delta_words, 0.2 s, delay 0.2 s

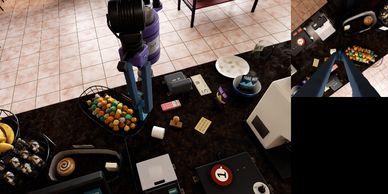R -73 680 463, -1 100 0, -87 0 49, 16. Camera 1847, -7 80 59, 100 9 0

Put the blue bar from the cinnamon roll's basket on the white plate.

R right 79 up 1 away 62 tipaway 1 tipright 1 close 5
